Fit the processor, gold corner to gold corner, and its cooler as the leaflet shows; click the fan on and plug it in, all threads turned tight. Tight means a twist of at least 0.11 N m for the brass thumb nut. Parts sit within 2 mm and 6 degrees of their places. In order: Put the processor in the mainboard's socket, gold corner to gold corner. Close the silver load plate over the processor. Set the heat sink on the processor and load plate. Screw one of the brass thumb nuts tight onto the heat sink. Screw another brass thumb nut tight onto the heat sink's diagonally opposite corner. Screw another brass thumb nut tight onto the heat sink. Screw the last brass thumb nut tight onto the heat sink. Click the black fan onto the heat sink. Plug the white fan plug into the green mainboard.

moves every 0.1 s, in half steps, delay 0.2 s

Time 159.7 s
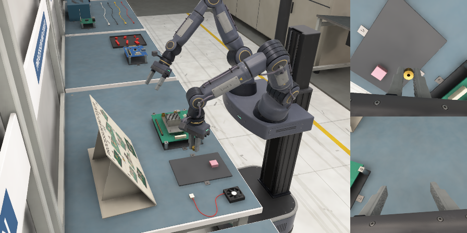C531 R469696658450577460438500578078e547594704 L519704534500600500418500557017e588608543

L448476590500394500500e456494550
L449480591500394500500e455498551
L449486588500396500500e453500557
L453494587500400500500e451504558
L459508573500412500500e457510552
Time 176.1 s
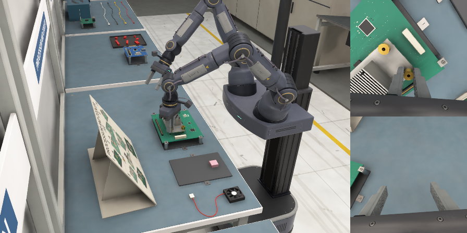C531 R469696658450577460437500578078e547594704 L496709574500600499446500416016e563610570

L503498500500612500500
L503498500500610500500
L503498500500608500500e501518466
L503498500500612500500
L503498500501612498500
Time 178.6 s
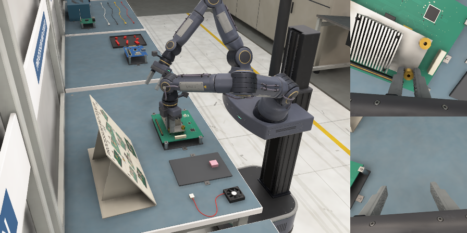C531 R469696658450577460437500578078e547594704 L496709574501600500550499414016e564634541

L503498497500502500500
hold
L503498497500500500510
L503498497500500500507
hold
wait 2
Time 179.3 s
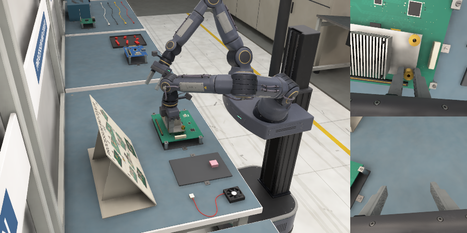C531 R469696658450577460437500578078e547594704 L496709574500600500532500405016e565635540

hold
L502500501500492500500
L502500501500452500500
L502498501500412500500e498488509
L503498503500394500500
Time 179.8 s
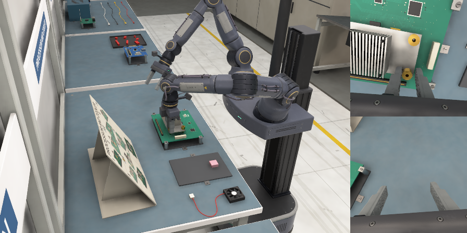C531 R469696658450577460437500578078e547594704 L496710573501600500539500408023e565635540

L502498501500390500500
L502498501500390500500e499484513
L502498501500390500500
L503498500500388500500
L502496501500388500500e498482514
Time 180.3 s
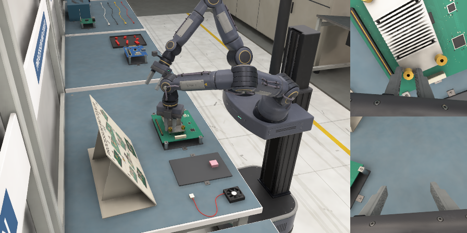C531 R469696658450577460437500578078e547594704 L496710574500600501599500484023e565630543

L503498500500388500500
L501498498500388500500
L503498500500392500500
L502498501500390500500e497486519
L502498501500388500500
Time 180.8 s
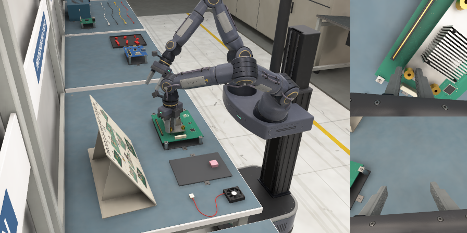C531 R469696658450577460437500578078e547594704 L496709574500600500563500577023e565624547

L503500500500390500500
L503498500500388500500
L502498501500390500500e497486519
L502498501500390500500
L501498498502392501500
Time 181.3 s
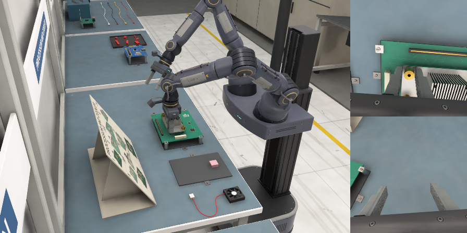C531 R469696658450577460437500578078e547594704 L496709574500600500463500593023e565619553

L503498500502390501500
L503498500500390500500
L502498501500392500500e494490524
L502498501500390500500
L503498500500388500500
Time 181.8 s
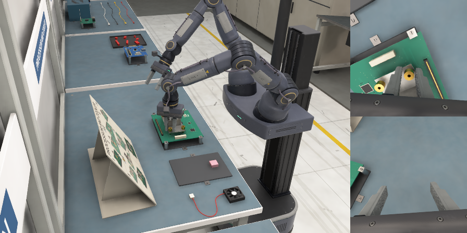C531 R469696658450577460437500578078e547594704 L496709574500600500401500516023e564614560

L503498500500390500500
L503498500500392500500e494492524
L501498498500398500500
L501498498500436500500
L502500501
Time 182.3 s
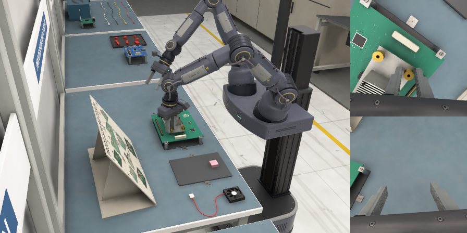C531 R469696658450577460437500578078e547594704 L496709574500600500437500423023e563611567

L503500500500498500500
L503498500500500500477
L503498500
hold
hold
hold
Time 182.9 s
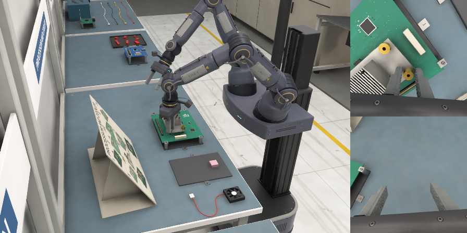C531 R469696658450577460437500578078e547594704 L496709574501600500452500412023e563610569

hold
L501500498499508502500
L501500498499546502500
L501500498500588500500
L503500500500606500500
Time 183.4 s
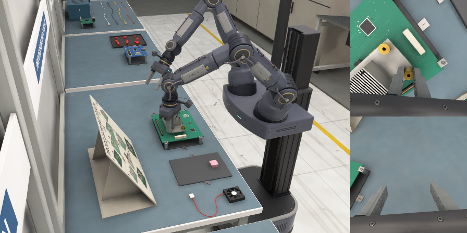C531 R469696658450577460437500578078e547594704 L496709574500600500450500413017e563610569

L503500500500610500500e503516466
L503500500500610500500
L503500500500610500500
L503500500500612500500
L503500500500610500500
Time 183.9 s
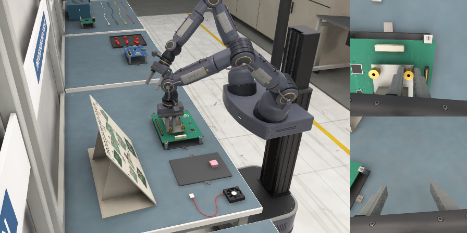C531 R469696658450577460437500578078e547594704 L495709574500600499401500489017e564613562

L503500500500610500500e501522469
L503500500500610500500
L503500500500612500500
L503500500500612500500
L504500498500610500500
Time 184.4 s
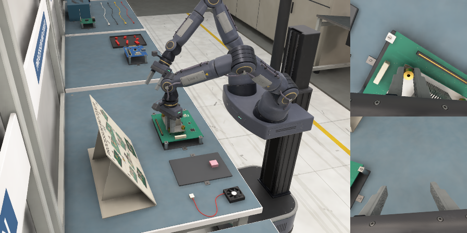C531 R469696658450577460437500578078e547594704 L495709574500600500441500581017e565618555

L504500498500610500500e498526475
L504500498500610500500
L504500498500608500500
L504500498500610500500
L504500498500612500500e497524482
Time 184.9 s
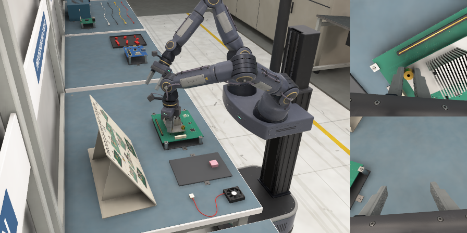C531 R469696658450577460437500578078e547594704 L495709574500600500541500591017e565623549

L504500498500610500500
L503500497500608500500
L503500497500612500500e498526485
L503500497500612500500
L503500497499610502500
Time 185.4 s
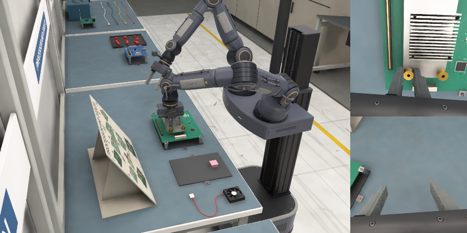C531 R469696658450577460437500578078e547594704 L495709574500600501599500511017e565628544

L503500497499612502500e498524485
L503500497500612500500
L503500497500604500500
L503500497500564500500
hold
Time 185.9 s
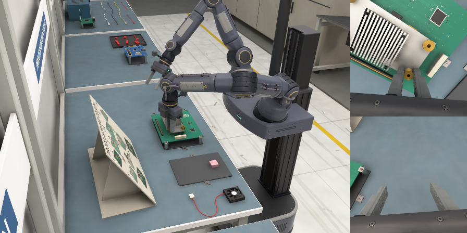C531 R469696658450577460437500578078e547594704 L496709574501600500558500419017e565634540

hold
L503500497500500500500
hold
hold
L503500497500498500510
L503500497500498500507
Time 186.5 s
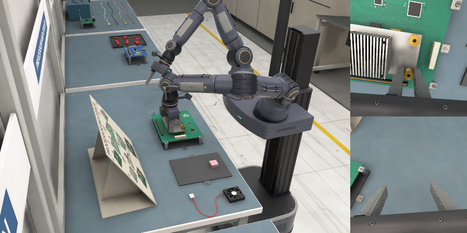C531 R469696658450577460437500578078e547594704 L496709574501600500533500405017e564635540

hold
hold
L502498501500492500500
L500498503500454500500e499498504
L502498501499412502500
L503498500499392502500
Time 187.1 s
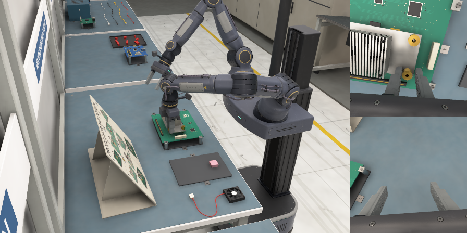C531 R469696658450577460437500578078e547594704 L496709574501600500539500408024e565635540

L502498501502390501500e499484510
L502498501502388501500
L502498501500388500500
L502498501500390500500e498484514
L502498501500388500500
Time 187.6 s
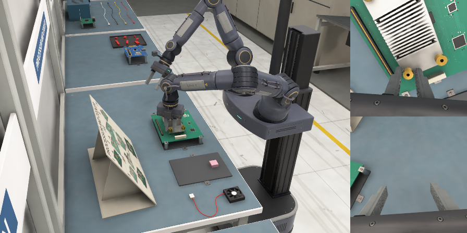C531 R469696658450577460437500578078e547594704 L496709574500600500599500484024e565630542

L503498500501388498500
L503496500500390500500
L501498498500390500500e498484514
L502498501500392500500
L503500500500390500500
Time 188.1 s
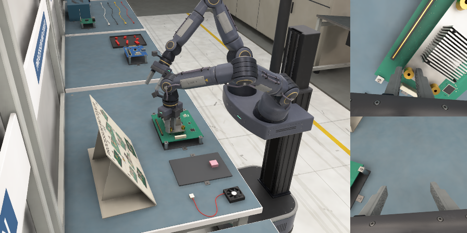C531 R469696658450577460437500578078e547594704 L496709574500600500563500578024e565624547

L502498501500390500500
L503498500500390500500e497488519
L500498500500392500500
L503498500500392500500
L503498500500388500500
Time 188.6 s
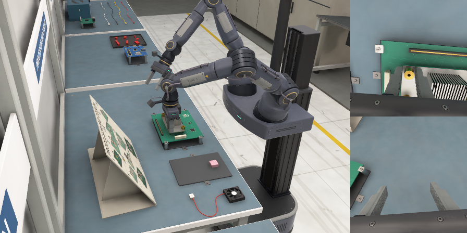C531 R469696658450577460437500578078e547594704 L496709574500600500464500593024e565619552

L502498501500390500500
L500498500500390500500e497488521
L500498500499388502500
L503498500499390502500
L504498501500388500500
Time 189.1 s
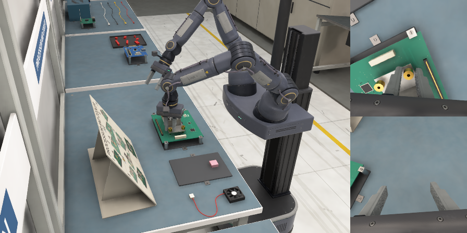C531 R469696658450577460437500578078e547594704 L495709574500600500401500516024e564615559

L503498500502398501500e496492520
L501498498500438500500
L503500500500478500500
hold
L503498500500500500476
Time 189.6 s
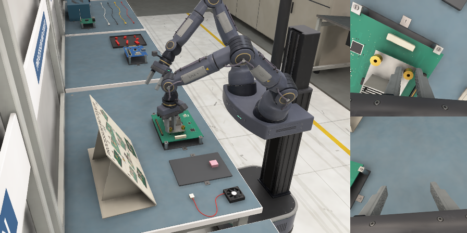C531 R469696658450577460437500578078e547594704 L495709574500600500421500439024e563612565

hold
hold
hold
L503500500500508500500
L503500500500548500500
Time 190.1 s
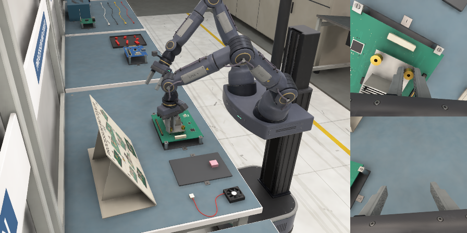C531 R469696658450577460437500578078e547594704 L496709574500600500421500439017e563611566

L503500500500590500500
L503500500500606500500
L503500500500610500500e501518469
L503500500500610500500
L503500500500612500500
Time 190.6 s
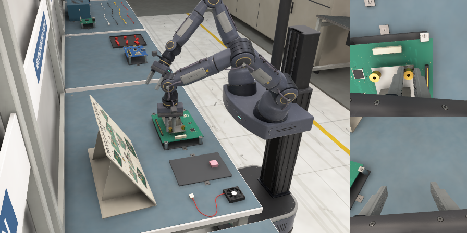C531 R469696658450577460437500578078e547594704 L495709574500600500400500500016e564613562

L503500500500612500500
L503500500500608500500e501522472
L503500500500610500500
L503500500500610500500
L504500498500608500500
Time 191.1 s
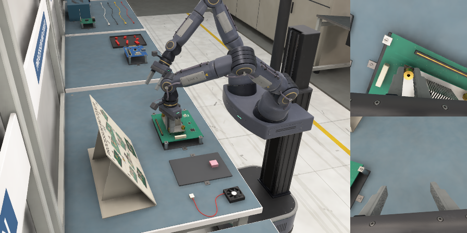C531 R469696658450577460437500578078e547594704 L495709574500600500451500587016e564618554

L504500498500612500500
L504500498500610500500e500526476
L504500498500610500500
L504500498500610500500
L504500498500610500500
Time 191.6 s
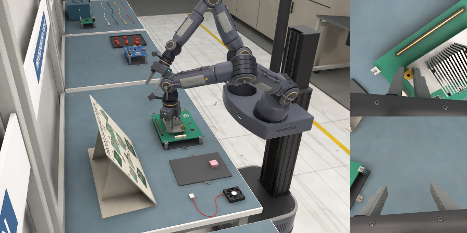C531 R469696658450577460438500578078e547594704 L495709574500600500550500587016e565623549

L504500498500610500500e497526482
L503500497500610500500
L503500497500612500500
L503500497500612500500
L503500497499610502500e498526485
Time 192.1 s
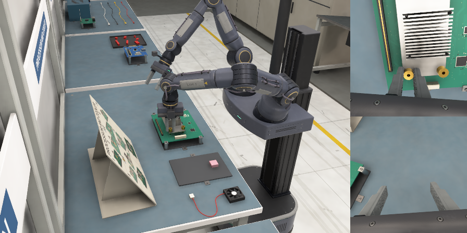C531 R469696658450577460437500578078e547594704 L495709574500600501600500500017e565629544

L503500500499606502500
L504500501500568500500
hold
hold
hold
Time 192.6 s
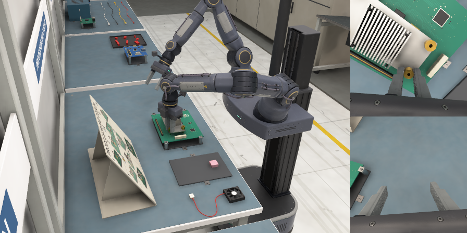C531 R469696658450577460437500578078e547594704 L495709574500600500569500428017e565633541

L504500498498500499510
hold
L504500498500500500500
hold
hold
hold
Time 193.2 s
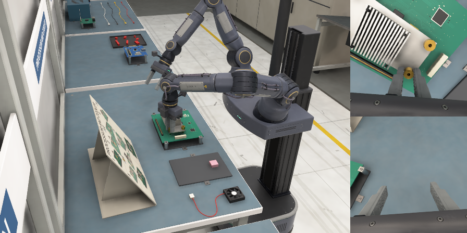C531 R469696658450577460437500578078e547594704 L495709574500600500569500427021e565634541

L502498501
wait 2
L502488501
L503476500
L508460491498496499500
L517452480498488499540
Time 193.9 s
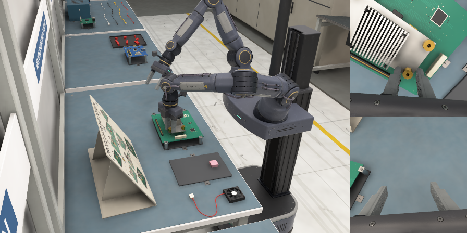C531 R469696658450577460437500578078e547594704 L496709574500600500569500428027e565633541

L535454454496480499540
L552464429493472499540e555468474
L561474415493468499540e565470469
L562482414493468499540e565470475
L565488411493466499527e565470480
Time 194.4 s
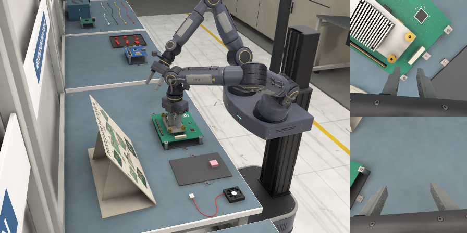C531 R469696658450577460437500578078e547594704 L502698564501600497579497438037e574625538

L564490412493468499500e563474483
L562492411492468501500e560476489
L562496411490468499500e558478492
L564498412492468501500e555480495
L564498412490468502500e554482497
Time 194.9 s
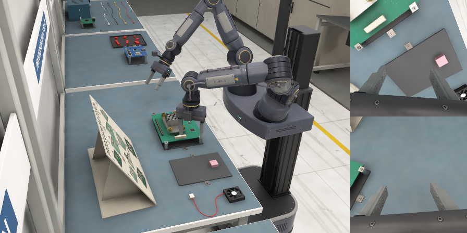C531 R469696658450577460437500578078e547594704 L519695539503600491594494466078e592617532

L564502412490468502500
L562504414490468502500
L561506412492468503500
L562508411492468503500
L562512414489468504500
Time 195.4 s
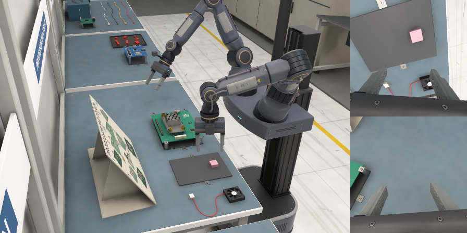C531 R469696658450577460437500578078e547594704 L536695515506598484600494496078e607612532

L558518418489470504500
L548524433492474503500e519512487
L539526446495478503500
L522524469495486503500
L512520486
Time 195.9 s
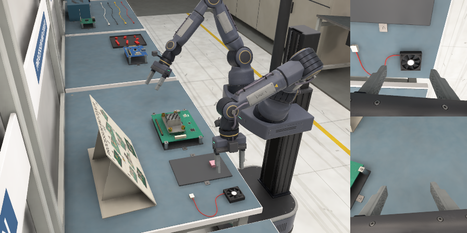C531 R469696658450577460437500578078e547594704 L552700492508597477597498526078e615612531

hold
L502502501
hold
L502498501500498500500
hold
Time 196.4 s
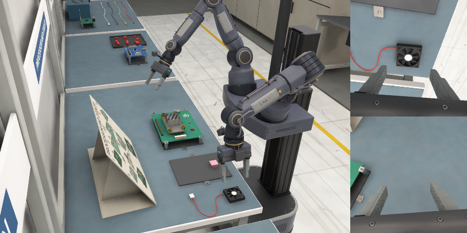C531 R469696658450577460437500578078e547594704 L555704488508597476595500532078e615614529

L500498503500500500500
hold
hold
L502508501
L501522498
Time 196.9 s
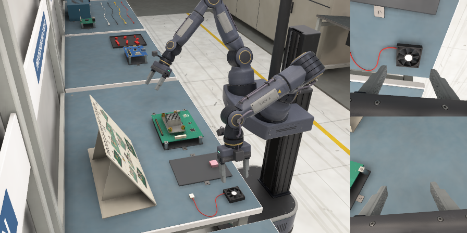C531 R469696658450577460437500578078e547594704 L555704488508597476595500532078e615614529

L501540496
L501554496500502500500
L504556495
L504546493
L504534493
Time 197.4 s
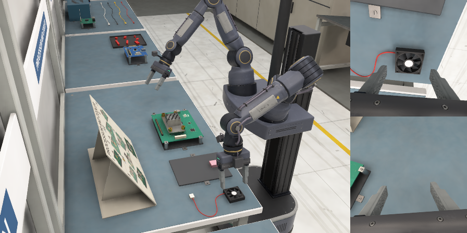C531 R469696658450577460437500578078e547594704 L555713487508597476595500532078e613618526

L504524495
L503510500
L502502501
hold
L502498501499500502460
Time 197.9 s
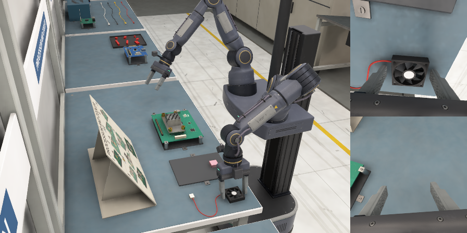C531 R469696658450577460437500578078e547594704 L555722485508597476595500531078e612622524

L503498503499500502460
L503498503500500500460
L502498501500500500460
L500498500500500500460
L502498501500500500490
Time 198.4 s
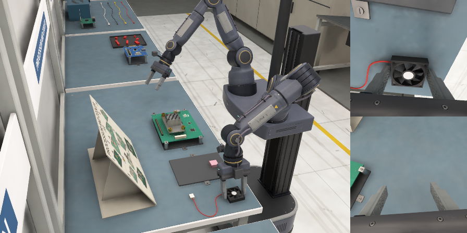C531 R469696658450577460437500578078e547594704 L555722485508597476595500531060e612622524

L500498503500500500490
L500498503500500500490
L502498501
Le504506495
hold
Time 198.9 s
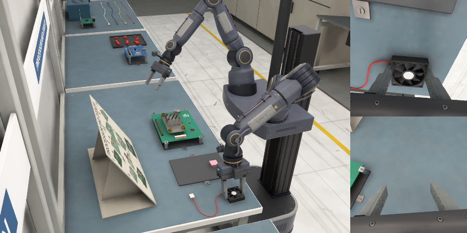C531 R469696658450577460437500578078e547594704 L555722485508597476595500531059e611622524

hold
hold
L502488501
L499476504
L495462514502492501500
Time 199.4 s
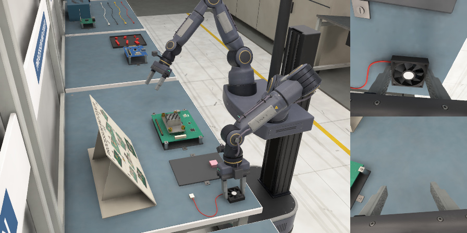C531 R469696658450577460437500578078e547594704 L555722485508597476595500531059e612623523

L488452529502484501500
L475450553503476503500
L462454573503470503500
L457460582503466503500
L456464586503464503500e470488516
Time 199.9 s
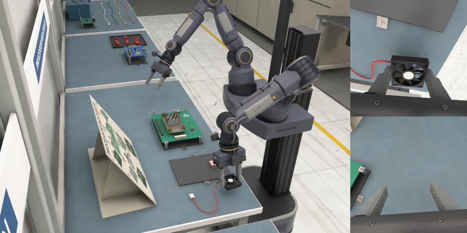C531 R469696658450577460437500578078e547594704 L551711493510597479590501544059e611617527

L456470589503464503500e467494513
L455472591503464503500e463494515
L455472591504464501500
L456474589504464501500
L455476588502464501500
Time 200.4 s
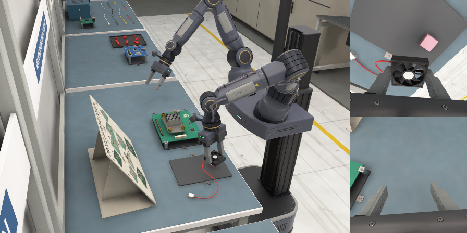C531 R469696658450577460437500578078e547594704 L538702517514598485570501572059e603613532

L455478588502466501500
L455480591503466500500
L454480592503464500500e446510519
L455480591501464498500e445512521
L456484586501464498500e444512525
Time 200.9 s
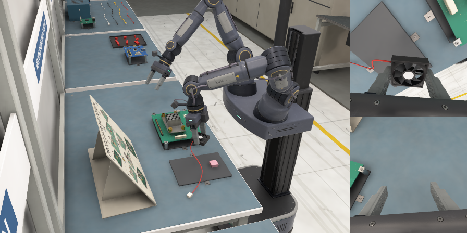C531 R469696658450577460437500578078e547594704 L525696542518598492542500591059e590612538

L453484589501464498500e441512531
L454486592500464497500e440514538
L454488592500464497500e440516541
L455490588500466497500
L456494589501466496500
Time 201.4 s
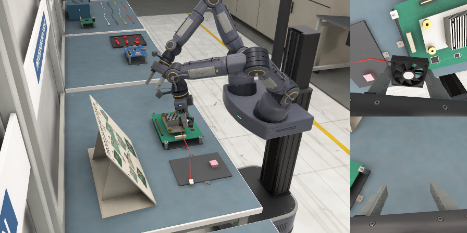C531 R469697658450577460437500578078e547594704 L512693567522598499509499600059e574615546

L456500586501466496500
L462506573500470497500
L471514557498476499500
L485518535498486499500
L497518513500494500500
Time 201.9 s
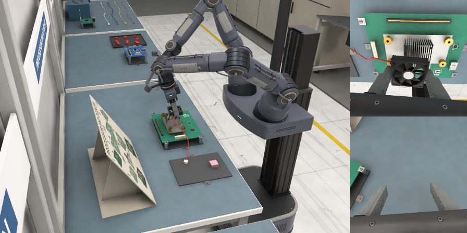C531 R469696658450577460437500578078e547594704 L500693589525597506478500598059e560620559

hold
L503502497
L501498498500500500500
hold
hold
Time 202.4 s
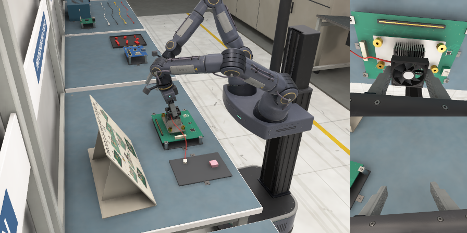C531 R469696658450577460437500578078e547594704 L499696592525597507474500596059e556622562

hold
hold
L504498498
hold
L504500498
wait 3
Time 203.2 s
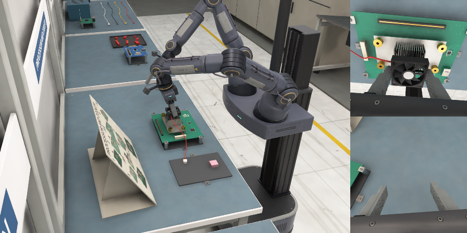C531 R469696658450577460437500578078e547594704 L499696592525597507474500596059e557622562

L501506498500498500500
L498512499
L500514500
L500510500
L503508500
L503508500
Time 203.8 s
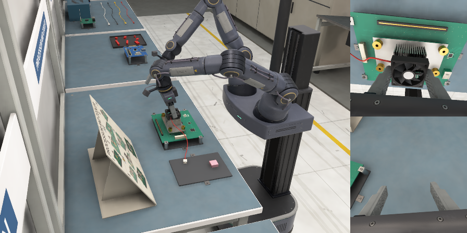C531 R469696658450577460437500578078e547594704 L498698592525597507473500596059e556623562

hold
hold
hold
L503504500e497510495
L501510498
